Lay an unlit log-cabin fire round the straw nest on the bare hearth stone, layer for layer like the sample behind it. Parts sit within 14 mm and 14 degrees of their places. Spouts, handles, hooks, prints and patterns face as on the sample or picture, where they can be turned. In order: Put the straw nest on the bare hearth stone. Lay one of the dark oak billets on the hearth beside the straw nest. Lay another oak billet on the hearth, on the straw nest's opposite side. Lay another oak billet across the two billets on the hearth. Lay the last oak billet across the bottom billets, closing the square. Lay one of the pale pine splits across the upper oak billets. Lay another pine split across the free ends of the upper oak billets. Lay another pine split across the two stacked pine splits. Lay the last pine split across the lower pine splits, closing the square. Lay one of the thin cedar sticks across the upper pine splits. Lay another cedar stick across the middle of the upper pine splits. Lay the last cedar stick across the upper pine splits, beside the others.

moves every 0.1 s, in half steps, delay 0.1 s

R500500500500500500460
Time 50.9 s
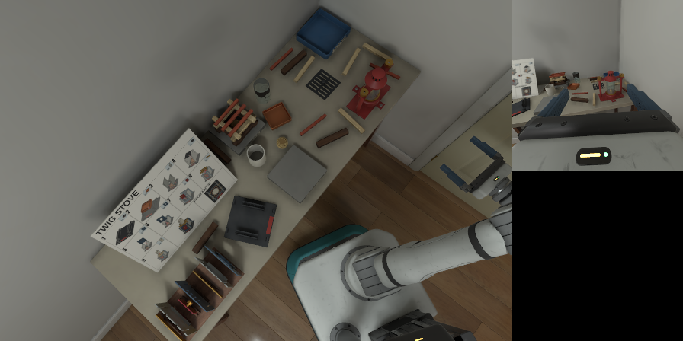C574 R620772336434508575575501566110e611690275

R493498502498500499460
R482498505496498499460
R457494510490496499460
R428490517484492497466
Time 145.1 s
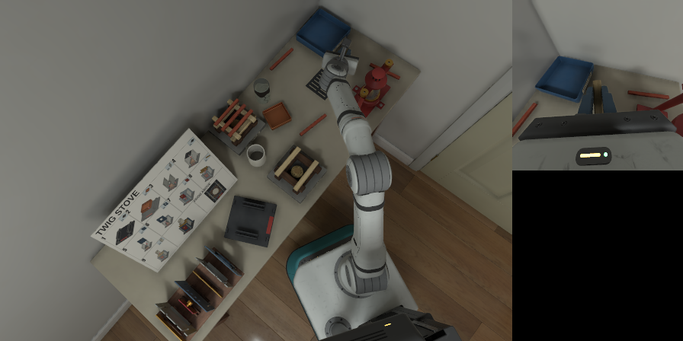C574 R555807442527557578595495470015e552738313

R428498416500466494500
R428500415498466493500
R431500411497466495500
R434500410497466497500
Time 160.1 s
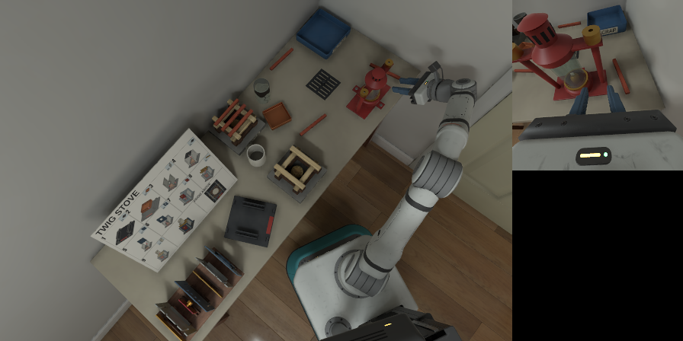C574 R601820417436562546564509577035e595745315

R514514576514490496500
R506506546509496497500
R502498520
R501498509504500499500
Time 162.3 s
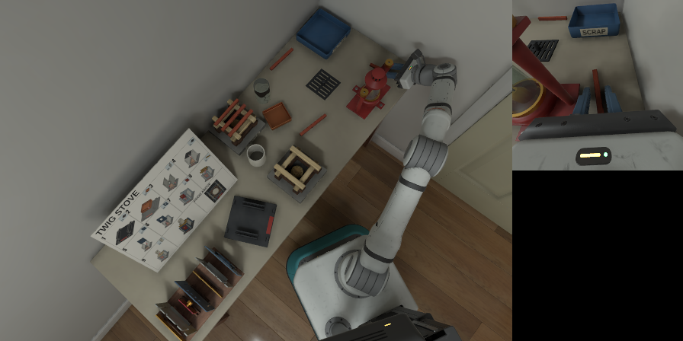C574 R595835438435559548559500581026e597765333

hold
hold
hold
R500500500500500500496
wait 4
R500486500
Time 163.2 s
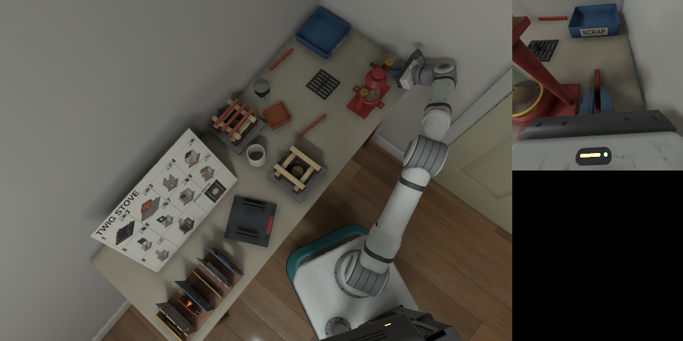C574 R595835438435559548559500581010e597765333

R502470501501500498500
R510442501505508497500
R518418502511516497500
R521398498515524498500
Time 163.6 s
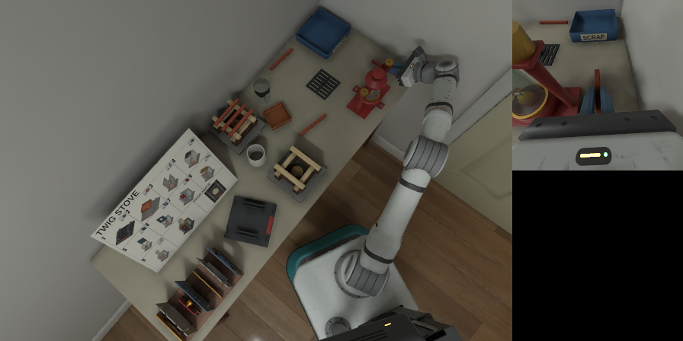C574 R596829439437559550560498580010e596762331

R521392494515528498500
R512390487515530498500
R501392477515530498500
R484400465515532500500
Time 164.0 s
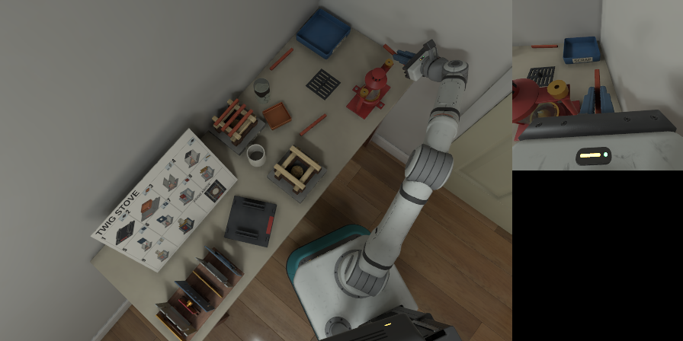C574 R600806437449553567575489566010e591747318

R468412454512534502500
R453430443508534500500
R441446435506532500500
R434462431504532501500
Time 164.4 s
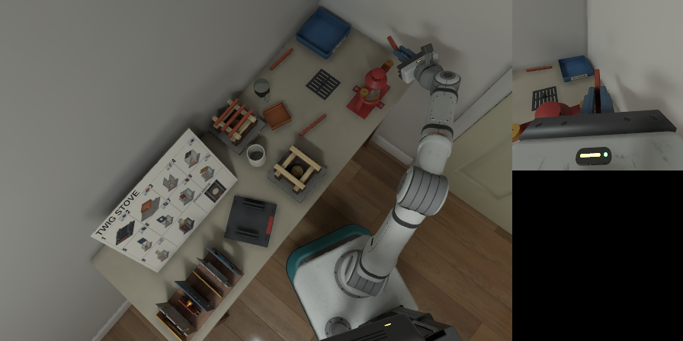C574 R593787428467546583588484544010e579731299

R430476428499534502500
R427488427497532503500
R425496426495530503500
R424504428495530503500
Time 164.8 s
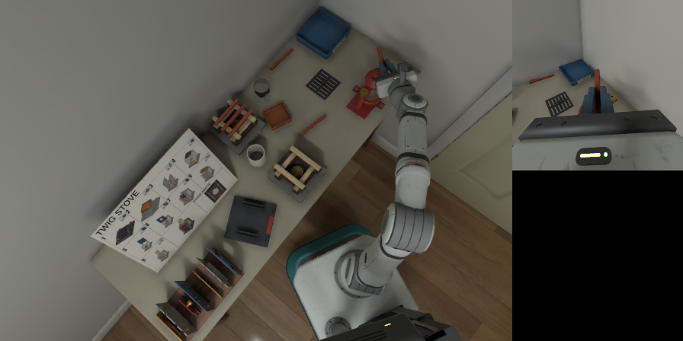C574 R578781413488544589597484521010e566722276

R424514430493528502500
R432522437495524503500
R442524444497522501500
R442524446499522504500
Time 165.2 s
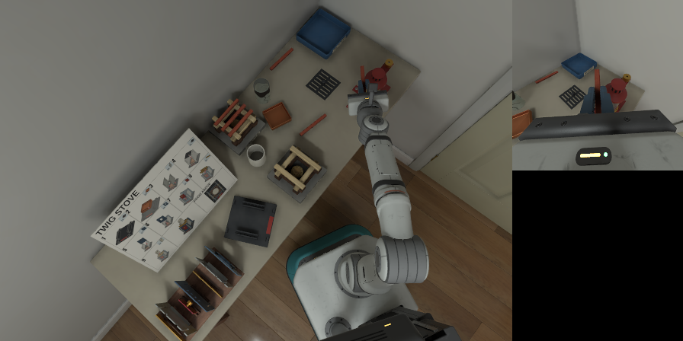C574 R563783398506547588599487501010e562720261

R433528441500524506500
R426532435501528509500
R422532434501530511500
R423530432499530510500
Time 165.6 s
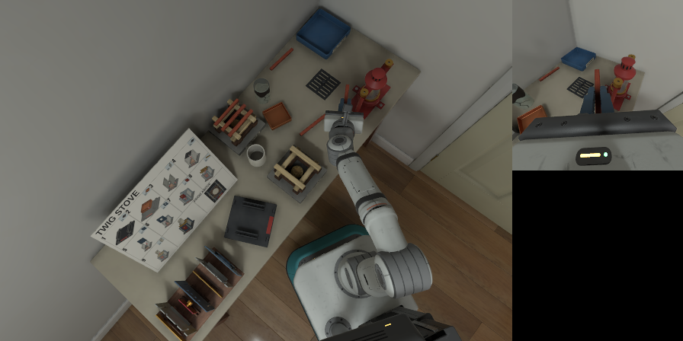C574 R548789385520547586598491483010e562720256

R423528432496530507500
R421528431494528506500
R421528431494526506500
R421528431494526506500
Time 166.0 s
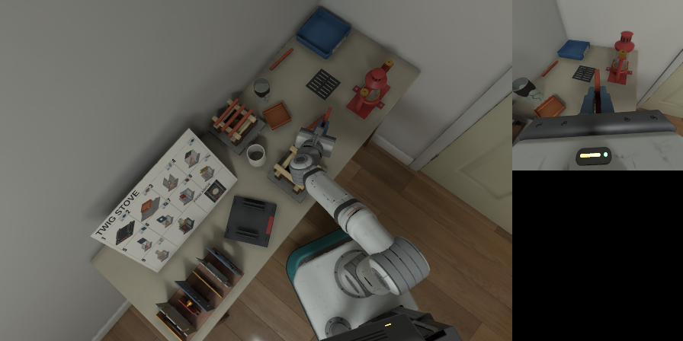C574 R531795371535549580592497462010e560720259

R422528429491528508500
R423526432491528508500
R433522439494524506500
R447518454496518505500
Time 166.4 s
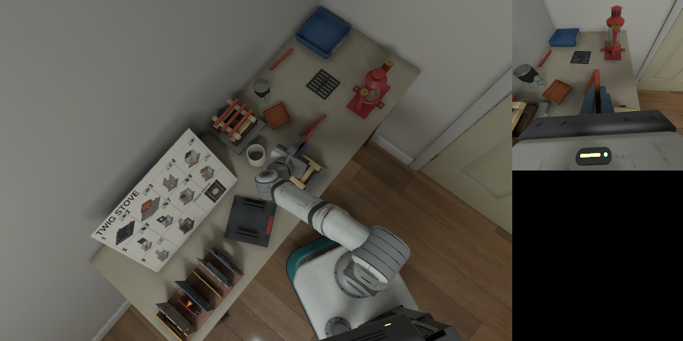C574 R515800355547555569583500444010e550721265

R467512473497512503500
R481508486497508503500
R490504493
hold
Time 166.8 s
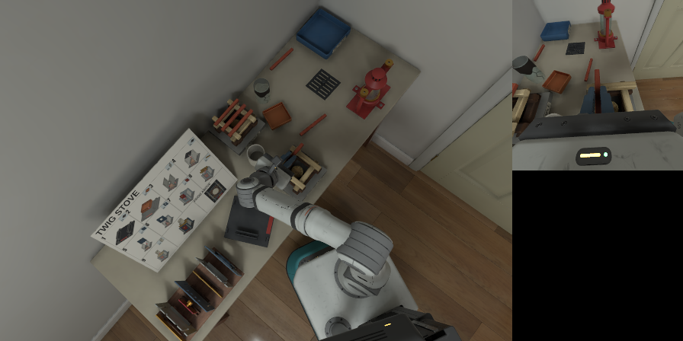C574 R507803348552558563577501436010e543722268

hold
hold
R500510500
R500522500
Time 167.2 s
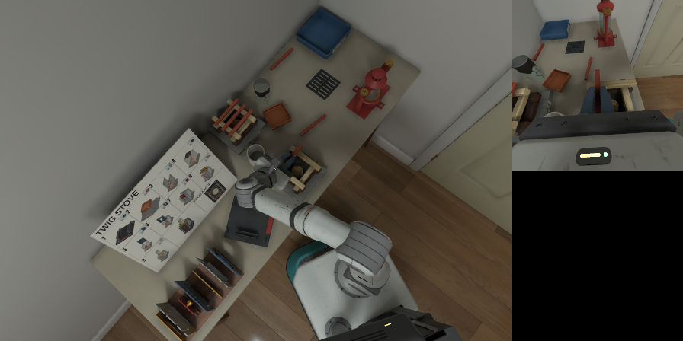C574 R506803348552558563577501436010e543722268

R499528502
R499526502
R500520500
R500510500
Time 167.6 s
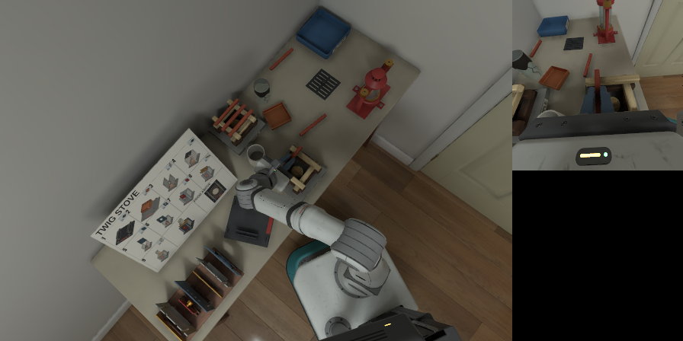C574 R506809348552558563577501436010e541723270

R500504500
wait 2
R500500500
hold
R500500500500500500500
hold
R500500500500500500510
R500500500500500500509
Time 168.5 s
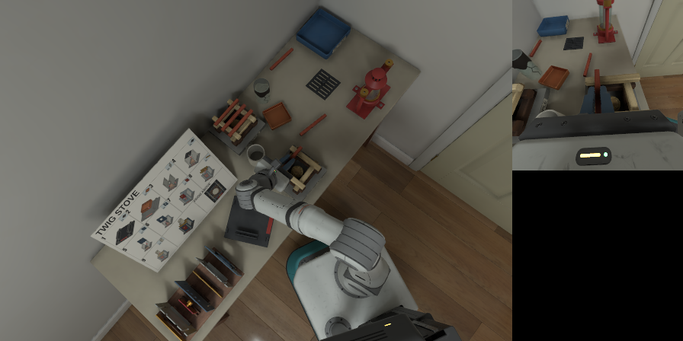C574 R506809348552558563577501436010e540723270

hold
hold
R500496500
R500486500
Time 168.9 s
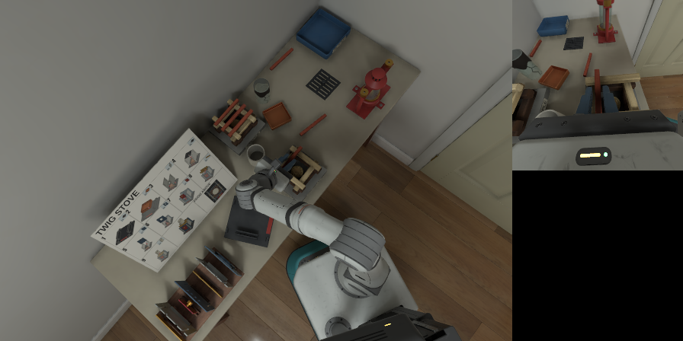C574 R506809348552558563577501436019e540723270

R501476504499500502520
R500466515498500506500
R497466535498498508500
R496482566495496509500
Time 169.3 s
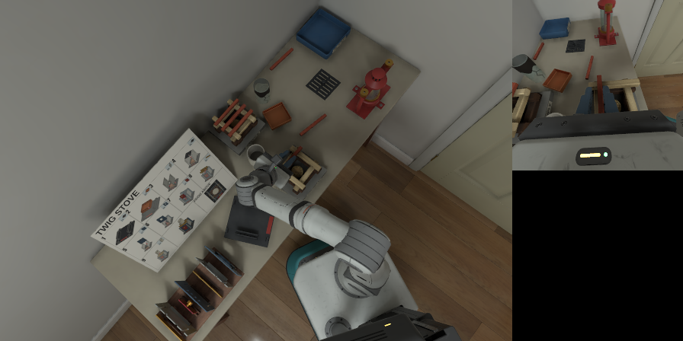C574 R506803350550559563577503436024e543722269

R494498592491492508500
R494504607489488507500
R495502610492486506500
R494502611496488505500
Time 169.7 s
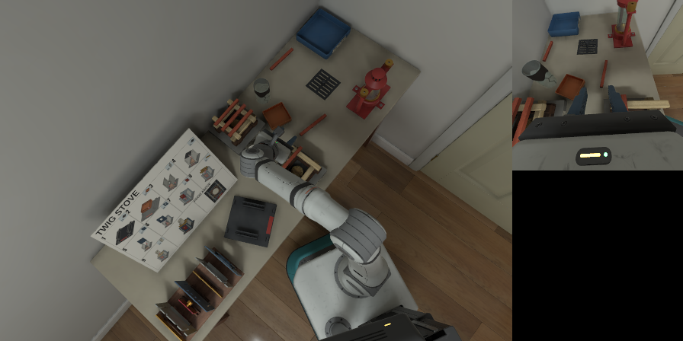C574 R505802370543566561580503441039e541724275

R492502613498488506500
R494502613498488506500
R496500614501488504500
R494500613505488504500
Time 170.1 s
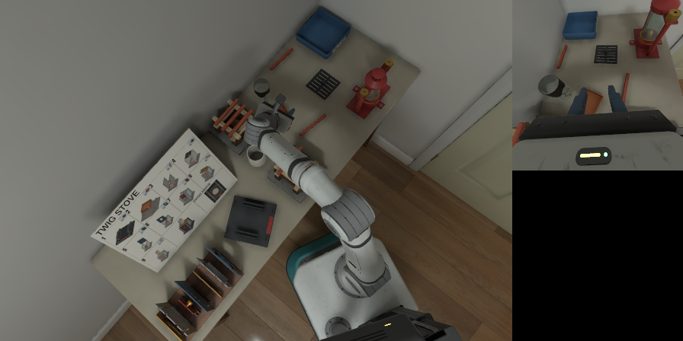C574 R504803394536569563585504447039e537728287

R494500613507488504500
R494500613507490504500
R494502613508490502500
R494506611510490501500
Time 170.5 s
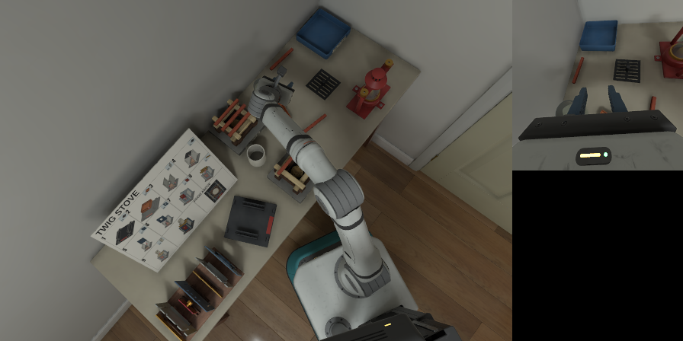C574 R503802418529567568588508454039e533735301

R495514610510490501500
R494530605506490500500
R494546592504492499500
R496556572504492499500
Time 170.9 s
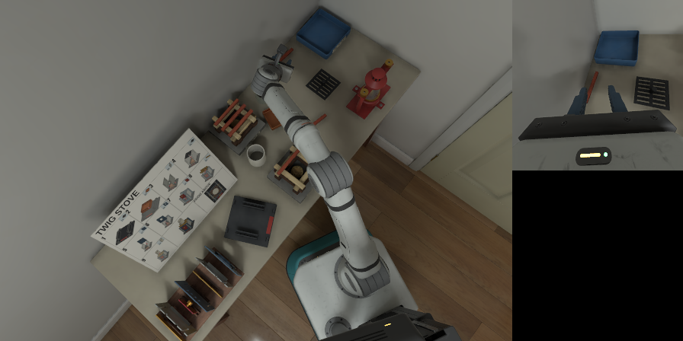C574 R503807441525564573591510460039e530746316

R497558549503494499500
R499552525501496498500
R498542508
R498524499
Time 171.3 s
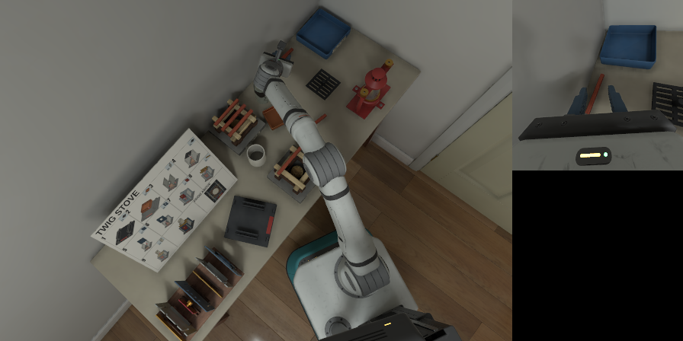C574 R502819450523563574593509464039e528756326

R498512499
R498506499
hold
hold
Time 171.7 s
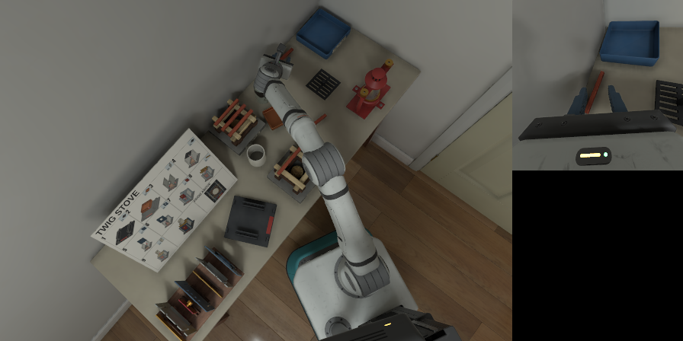C574 R502821450523563574593509464039e527757326

hold
R506508508
R510516520
R516530535
R521536546502500501496
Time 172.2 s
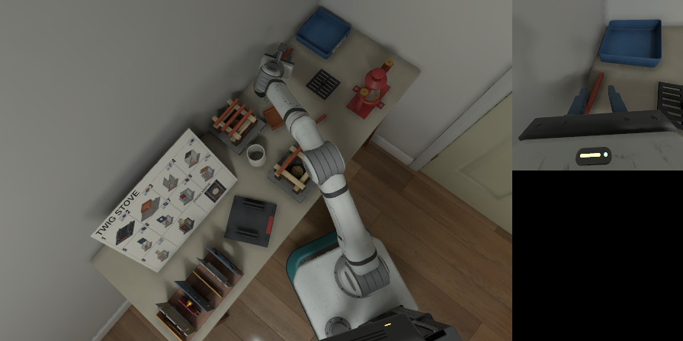C574 R503824453522563574593509464039e527759328

R524540550
R520536544
R515526532
R509518524
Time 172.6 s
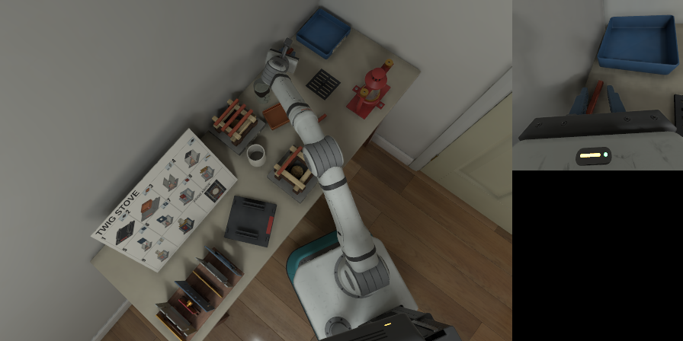C574 R508832463523563574593510464035e528769336

R504508514
R502504507
hold
hold
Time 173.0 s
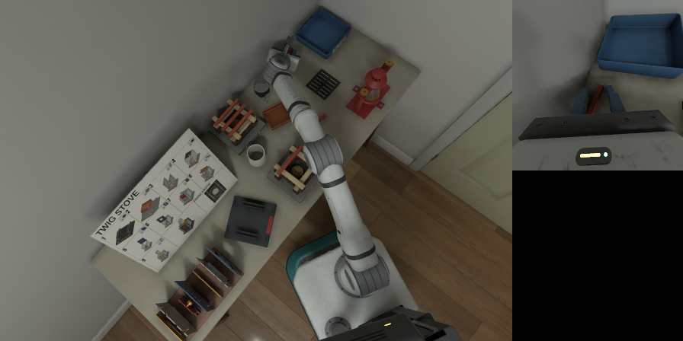C574 R509834465522563575593510464035e529773338

R500500500500500500472
hold
hold
hold
hold
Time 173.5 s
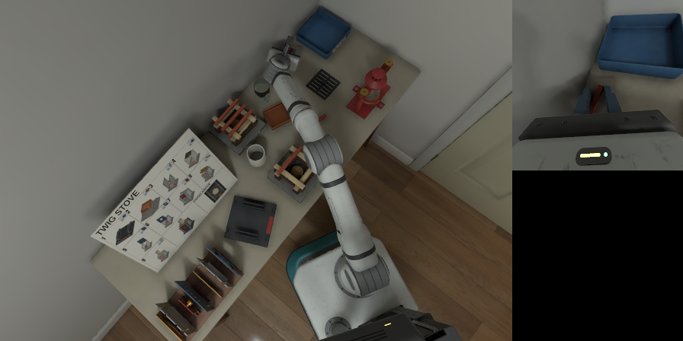C574 R509834465522563575593510464021e529773338

hold
hold
hold
R501502498500500500496
hold
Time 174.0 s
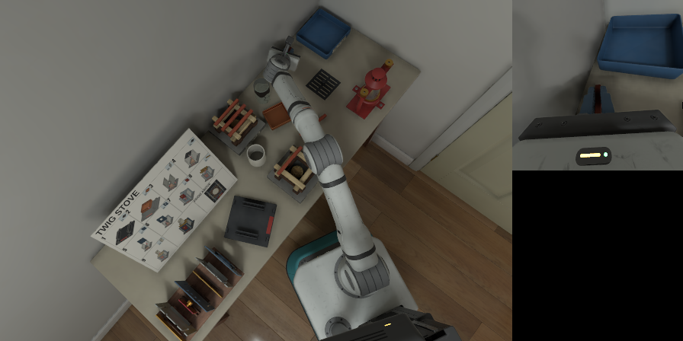C574 R509833465522563575593510464010e529773338

hold
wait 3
R500492500
R500478500
R502450494502500501500
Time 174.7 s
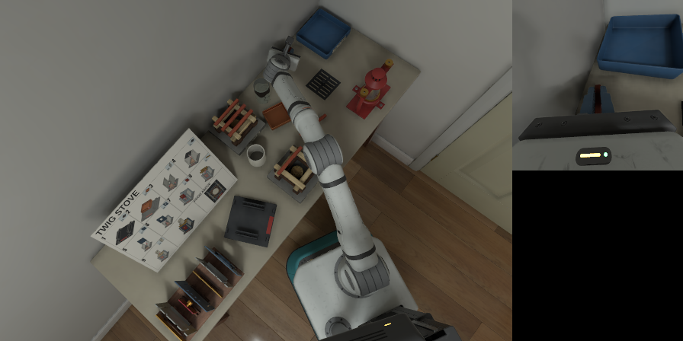C574 R509833465523563575593510464010e529772338

R507426485503502503500
R515416467501504503500
R523418448499506502500
R525422433499506502500
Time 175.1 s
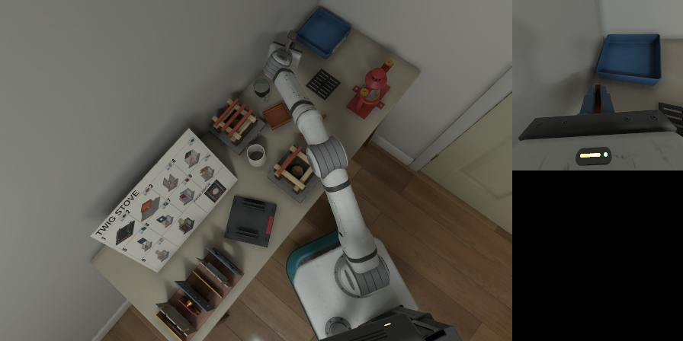C574 R511818460523562575592511462010e530764333

R527426427497508501500
R527436422496508501500
R526448418496508501500
R525464407494508500500
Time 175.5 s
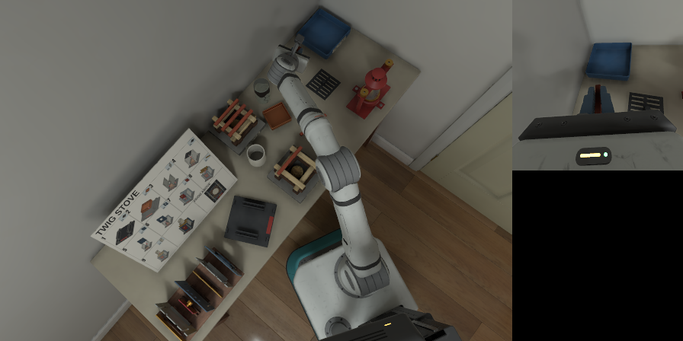C574 R517803444526563573590512458010e535747320

R525482401492510500500
R524496398490510499500
R520502395489508496500
R517502392489508496500
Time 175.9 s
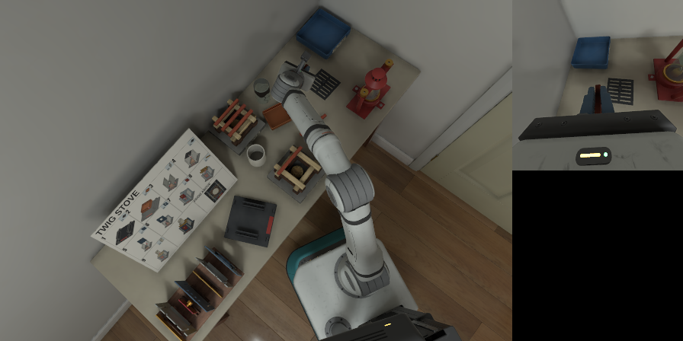C574 R522800423531567568587509451010e540735304

R513500391490510497500
R511500392492508498500
R506502393494508498500
R502502394495508496500
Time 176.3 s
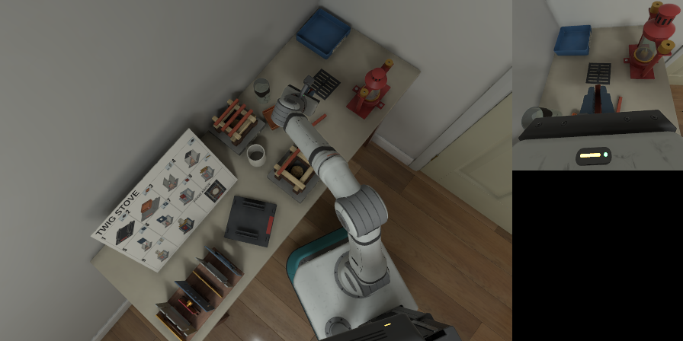C574 R524800400535570562584505446010e544727289

R498502392497508497500
R494502391499508497500
R492504393499510496500
R487508393502514492500
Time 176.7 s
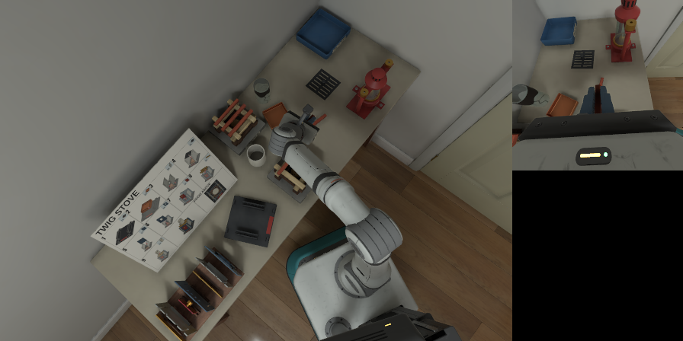C574 R524800377540570560581503442010e549722275

R484512397505514491500
R483512407506510494500
R485510422504504493500
R489506448
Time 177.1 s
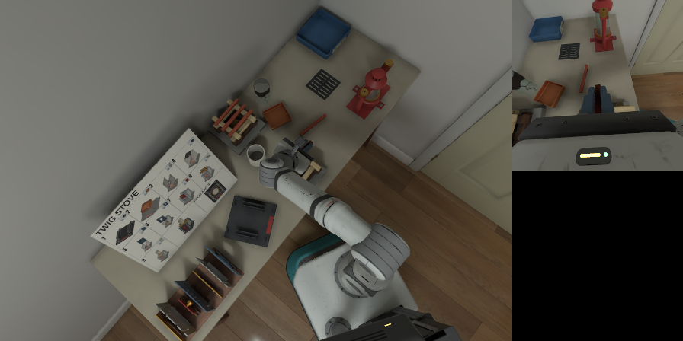C574 R520802356548565559577502436010e552721266

R491504474501500498500
R495502490
hold
hold
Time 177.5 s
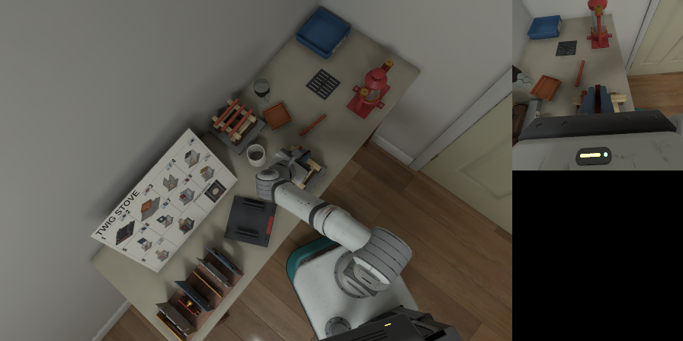C574 R519803350549564559577501436010e552720264

R500500500
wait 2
R499510502
R500520500
R500526500
